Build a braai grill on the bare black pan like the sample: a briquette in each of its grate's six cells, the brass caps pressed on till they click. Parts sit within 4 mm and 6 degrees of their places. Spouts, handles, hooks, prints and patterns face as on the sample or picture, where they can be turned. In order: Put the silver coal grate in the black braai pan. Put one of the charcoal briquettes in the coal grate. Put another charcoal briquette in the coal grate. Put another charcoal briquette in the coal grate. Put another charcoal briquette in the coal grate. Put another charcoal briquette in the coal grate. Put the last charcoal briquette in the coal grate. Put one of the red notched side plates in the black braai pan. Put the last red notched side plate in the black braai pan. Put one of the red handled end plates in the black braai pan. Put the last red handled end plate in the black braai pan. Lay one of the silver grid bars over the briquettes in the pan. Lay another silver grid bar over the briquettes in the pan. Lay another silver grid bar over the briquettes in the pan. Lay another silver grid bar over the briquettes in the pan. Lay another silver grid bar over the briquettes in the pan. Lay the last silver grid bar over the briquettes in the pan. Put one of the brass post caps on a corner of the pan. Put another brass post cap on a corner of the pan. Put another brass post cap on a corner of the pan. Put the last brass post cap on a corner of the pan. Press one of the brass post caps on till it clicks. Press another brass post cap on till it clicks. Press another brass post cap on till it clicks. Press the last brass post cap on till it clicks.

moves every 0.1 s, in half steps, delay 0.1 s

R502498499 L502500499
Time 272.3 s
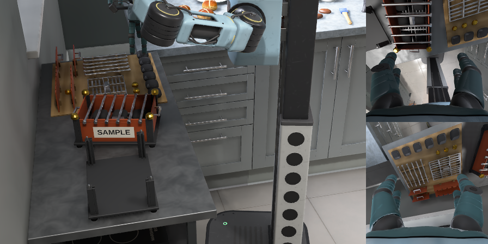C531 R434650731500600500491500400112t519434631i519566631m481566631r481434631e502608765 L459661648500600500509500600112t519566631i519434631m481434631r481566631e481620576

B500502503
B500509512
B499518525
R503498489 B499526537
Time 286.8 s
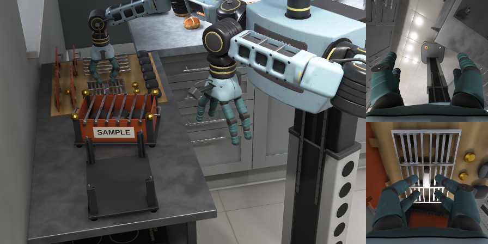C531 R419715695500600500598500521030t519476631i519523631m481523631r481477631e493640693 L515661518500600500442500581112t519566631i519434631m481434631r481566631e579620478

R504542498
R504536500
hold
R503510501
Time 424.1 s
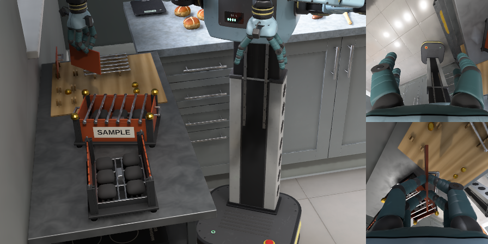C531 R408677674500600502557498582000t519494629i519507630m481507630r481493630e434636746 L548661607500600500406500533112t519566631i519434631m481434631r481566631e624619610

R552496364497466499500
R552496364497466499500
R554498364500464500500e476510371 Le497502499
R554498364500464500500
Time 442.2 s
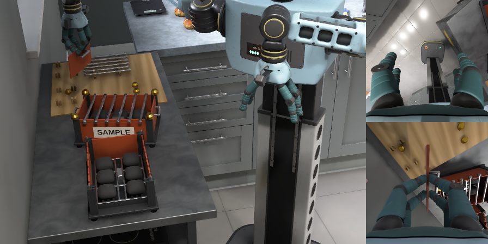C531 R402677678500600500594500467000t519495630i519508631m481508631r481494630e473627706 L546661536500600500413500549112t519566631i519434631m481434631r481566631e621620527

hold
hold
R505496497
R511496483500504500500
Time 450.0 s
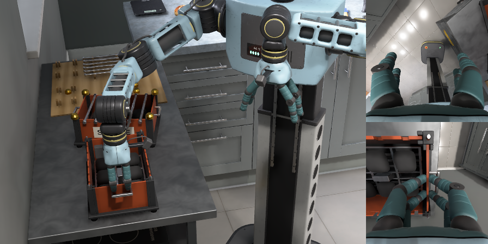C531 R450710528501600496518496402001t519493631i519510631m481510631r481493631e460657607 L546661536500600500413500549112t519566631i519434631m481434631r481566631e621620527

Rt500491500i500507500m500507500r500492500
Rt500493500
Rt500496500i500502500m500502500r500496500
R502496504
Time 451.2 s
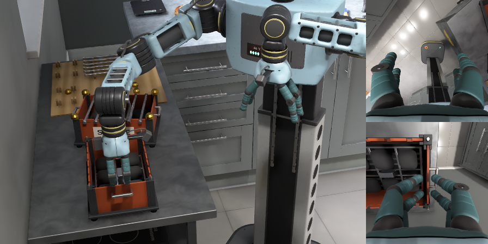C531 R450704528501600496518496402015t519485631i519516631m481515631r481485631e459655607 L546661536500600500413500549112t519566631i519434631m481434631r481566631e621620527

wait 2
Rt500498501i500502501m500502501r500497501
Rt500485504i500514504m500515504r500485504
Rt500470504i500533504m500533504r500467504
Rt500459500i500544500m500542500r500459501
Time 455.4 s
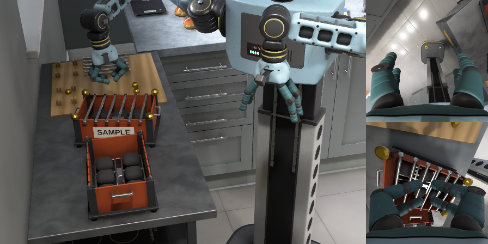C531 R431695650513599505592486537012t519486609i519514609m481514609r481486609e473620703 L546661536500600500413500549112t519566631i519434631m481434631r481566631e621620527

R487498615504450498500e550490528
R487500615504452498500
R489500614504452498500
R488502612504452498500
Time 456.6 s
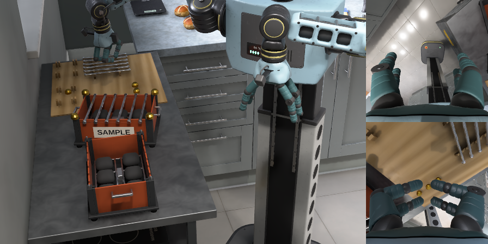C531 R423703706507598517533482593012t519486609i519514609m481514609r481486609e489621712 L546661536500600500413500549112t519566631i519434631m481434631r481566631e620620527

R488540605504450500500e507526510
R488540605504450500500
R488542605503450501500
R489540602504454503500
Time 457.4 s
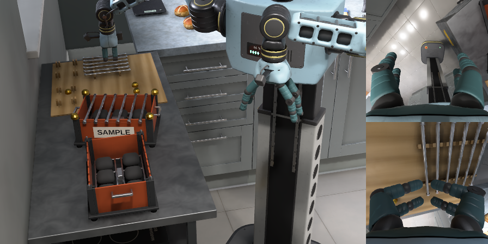C531 R419715736497598521486479597012t519486609i519514609m481514609r481486609e490629714 L546661536500600500413500549112t519566631i519434631m481434631r481566631e621620527

hold
hold
R503500501
hold
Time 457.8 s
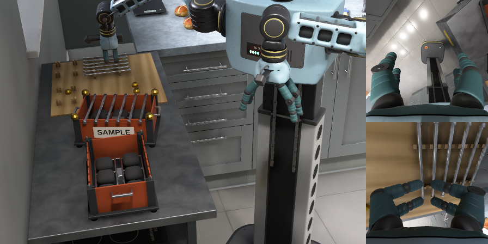C531 R418718739496598521482479596012t519486609i519514609m481514609r481486609e489632714 L546661536500600500413500549112t519566631i519434631m481434631r481566631e621620527

hold
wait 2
R501498497
hold
hold
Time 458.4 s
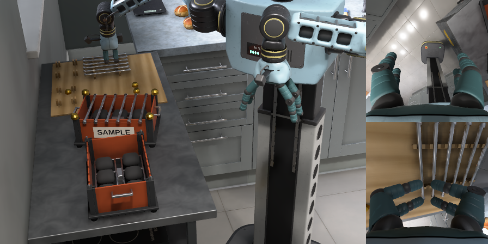C531 R419718739496598521482478596012t519486609i519514609m481514609r481486609e489632714 L546661536500600500413500549112t519566631i519434631m481434631r481566631e621620527

hold
R496510497
R488522495
R488536495e482526496
R494544496e485530497
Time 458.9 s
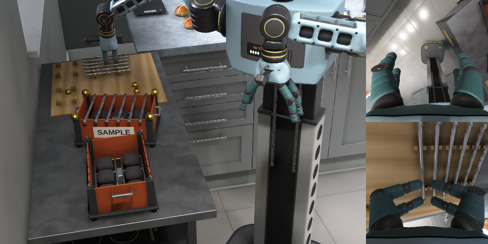C531 R417721738496598521483478596012t519486609i519514609m481514609r481486609e486634714 L546661536500600500413500549112t519566631i519434631m481434631r481566631e621620527

R500546500
R502548499501498502500
R503542501
R503536501
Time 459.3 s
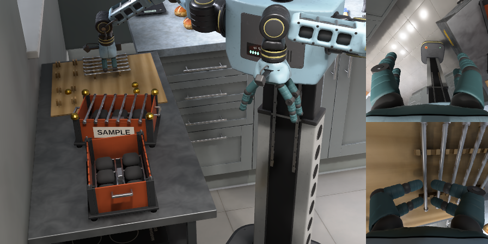C531 R417728738496598521482478596012t519486609i519514609m481514609r481486609e485637713 L546661536500600500413500549112t519566631i519434631m481434631r481566631e621620527

R502522499
hold
R503502501
R503500501
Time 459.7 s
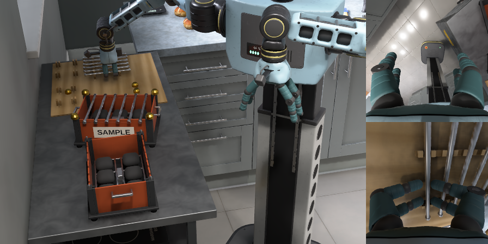C531 R416733738496598522482478596012t519486609i519514609m481514609r481486609e483639713 L546661536500600500413500549112t519566631i519434631m481434631r481566631e621620527

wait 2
Rt500505500i500495500m500495500r500505500
hold
Rt500505500r500505500
Rt500503500i500501500m500495500r500505500
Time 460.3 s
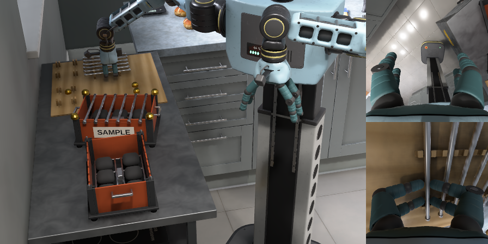C531 R416733738496598522482478596006t519489609i519511609m481511609r481489609e483639713 L546661536500600500413500549112t519566631i519434631m481434631r481566631e621620527

Rt500502498i500496498m500497498r500503498
Rt500506494i500489492m500490492r500510492
Rt500510490i500483485m500484485r500515485
Rt500510491i500483485m500484485r500516485
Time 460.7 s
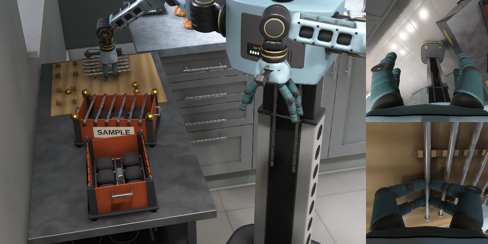C531 R417733738496598522482478596002t519491609i519510609m481510609r481491609e483639713 L546661536500600500413500549112t519566631i519434631m481434631r481566631e621620527

R504488498i500485487m500485487r500515487
R503472496t500507495i500488490m500488490r500512490
R506458481t500508495i500487490
R510452454497500499500m500487489r500513489
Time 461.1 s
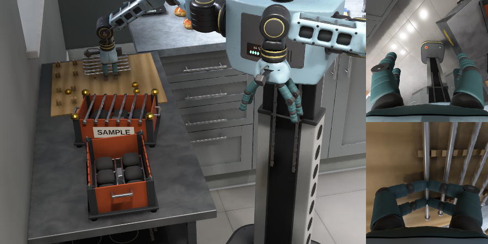C531 R416730737496598522482478596000t519493606i519507607m481507607r481493607e484637713 L546661537500600500413500549112t519566631i519434631m481434631r481566631e621620527

R517454424e523464506
R521454395495500498500
R523454378493500499500
R523454369
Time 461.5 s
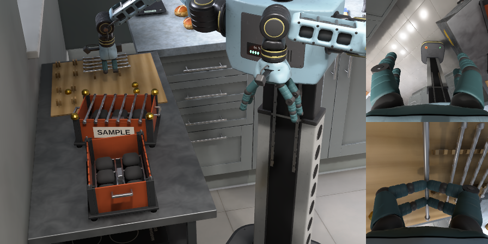C531 R418724727496598521482479596000t519493607i519507607m481507607r481493607e487632714 L546661536500600500413500549112t519566631i519434631m481434631r481566631e621620527

R526454366493500499500e510470497
R526454366e504474495
R527454365492502497500e497484495
R526454366e490488494
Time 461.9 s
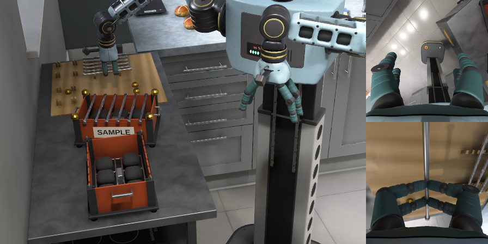C531 R423715702496598517482482597000t519493607i519507607m481507607r481493607e489625713 L546661536500600500413500549112t519566631i519434631m481434631r481566631e620620527

R526454366492500497500i500487488
R526454366493500499500
R526454366493500499500
R527454365493500499500
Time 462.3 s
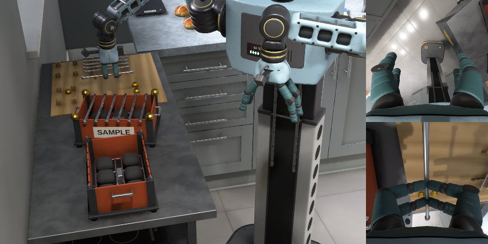C531 R426709683497599514482485597000t519493607i519507607m481507607r481493607e487624712 L546661536500600500413500549112t519566631i519434631m481434631r481566631e620620527

R527454365492500497500e452512482
R526454366492500497500e443520477
R526458366e433524469
R526462363493500499500e425526460
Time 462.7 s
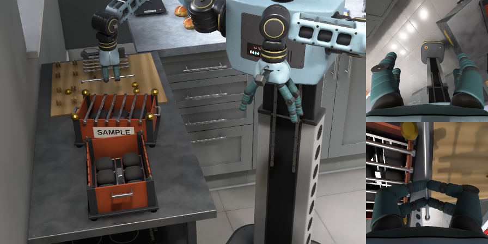C531 R430701660498599511482489598000t519493607i519507607m481507607r481493607e480625709 L546661536500600500413500549112t519566631i519434631m481434631r481566631e620620527

R527470360493500499500
R527478360493500499500
R527486360493500499500
R527494360493500499500
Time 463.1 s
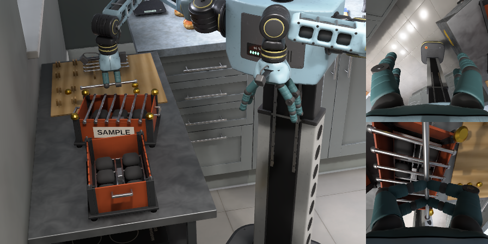C531 R434696637498600508482492598000t519493607i519507607m481507607r481493607e467629701 L546661536500600500413500549112t519566631i519434631m481434631r481566631e621620527

R527502360491500500500
R527510360491500500500
R528514362493502499500
R527514360493500499500
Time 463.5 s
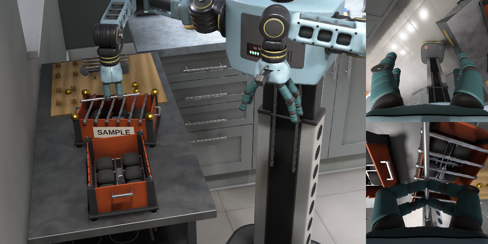C531 R438696614499600505482495598000t519493607i519507607m481507607r481493607e453636686 L546661536500600500413500549112t519566631i519434631m481434631r481566631e621620527

R527514360493500499500
R527514360491500500500e466544376
R527516360491500500500
R527516360
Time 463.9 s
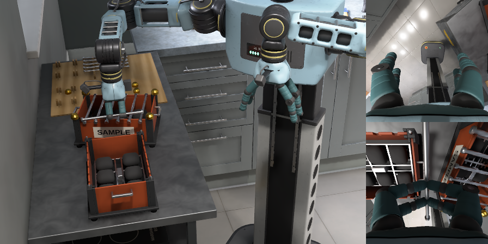C531 R442699590500600502482498598000t519493607i519507607m481507607r481493607e444645666 L546661536500600500413500549112t519566631i519434631m481434631r481566631e621620527

R527516360493500499500
R528514362492500502500
R526514363492500502500
R526514363492500502500
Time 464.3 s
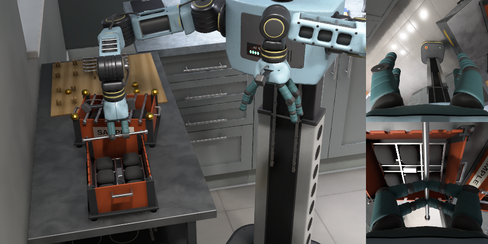C531 R447702564501600498482502598000t519493607i519507607m481507607r481493607e444652639 L546661536500600500413500549112t519566631i519434631m481434631r481566631e621620527

R525516368492500502500
R521514379494500501500
R516518404494500501500
R510522436
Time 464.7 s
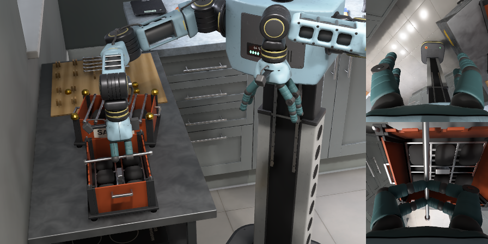C531 R450705544501600496482505598000t519493607i519507607m481507607r481493607e449654624 L546661536500600500413500549112t519566631i519434631m481434631r481566631e621619527

R506524468
R501516488
hold
hold
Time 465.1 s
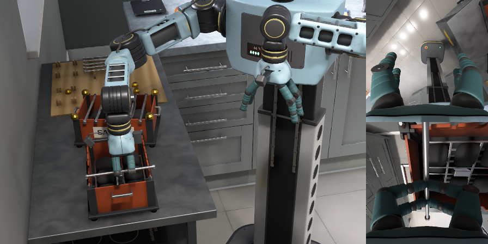C531 R452708536501600494482506598000t519493607i519507607m481507607r481493607e453655616 L546661536500600500413500549112t519566631i519434631m481434631r481566631e621619527

hold
Ri500487487r500513489
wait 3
R502498504
hold
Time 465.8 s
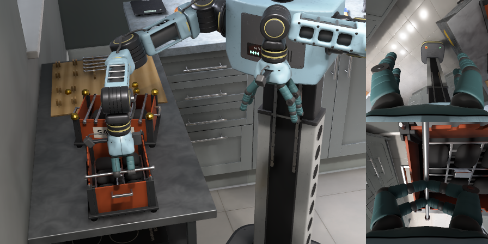C531 R451709536501600493482507598000t519493607i519507607m481507607r481493607e453655616 L546661536500600500413500549112t519566631i519434631m481434631r481566631e621620527

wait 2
R499506503
R499514503498502501500
R499520503
R500522504
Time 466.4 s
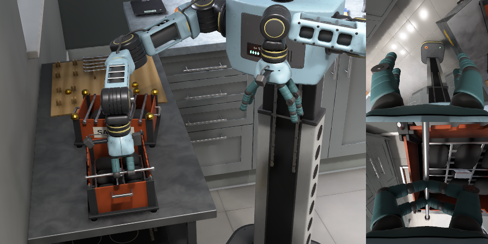C531 R451710536501600493483507598000t519493607i519507607m481507607r481493607e453656617 L546661536500600500413500549112t519566631i519434631m481434631r481566631e621620527

R502520504
R502518504
R503512501
hold
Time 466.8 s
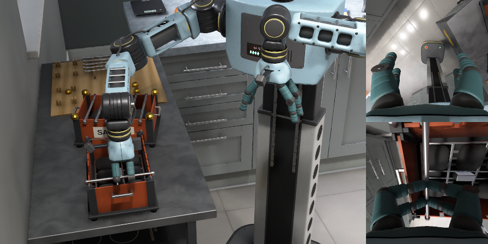C531 R451714536500600493483507598000t519493607i519507607m481507607r481493607e453657617 L546661536500600500413500549112t519566631i519434631m481434631r481566631e621620527

hold
hold
Rt500506496i500489490m500490492r500510492
Rt500502499i500496497m500496498r500504498
Rt500499500i500501500m500501500r500499500
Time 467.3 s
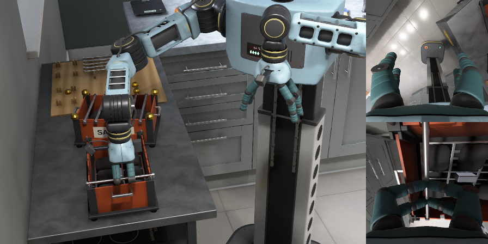C531 R451714536500600493483507598000t519493607i519507607m481507607r481493607e453657617 L546661536500600500413500549112t519566631i519434631m481434631r481566631e621620527

Rt500497500i500503500m500503500r500497500
Rt500495500i500505500m500505500r500495500
Rt500496500i500504500
hold
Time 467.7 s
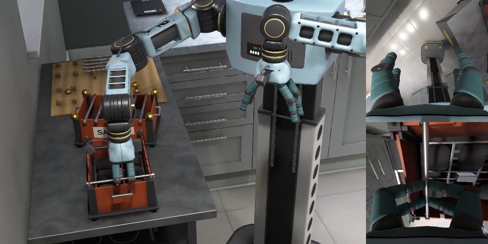C531 R451714536500600493483507598005t519489608i519510607m481510607r481490607e453657617 L546661536500600500413500549112t519566631i519434631m481434631r481566631e621620527

Rt500499501i500502501m500502501r500498501
R502496504t500499501i500502501r500498501
R501480506t500498501m500502501
R502464513i500502501
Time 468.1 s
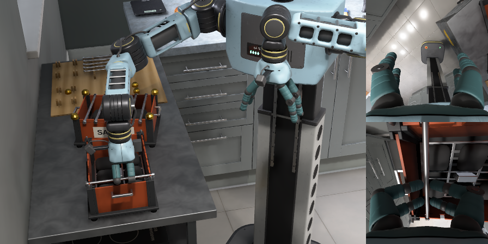C531 R451714536500600493483507598009t519487608i519513608m481513608r481487608e453657617 L546661536500600500413500549112t519566631i519434631m481434631r481566631e621620527

R504454534m500501501r500499501
R505456563497498499500
R506458596
R506460618496498497500
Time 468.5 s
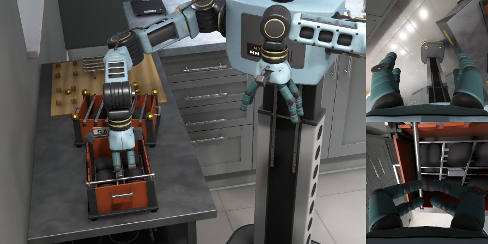C531 R451707542500600492483508598012t519486609i519514609m481514609r481486609e450655622 L546661536500600500413500549112t519566631i519434631m481434631r481566631e621620527

R507462624496500497500
R507468620496500497500
R508474595
R506482569499500498500
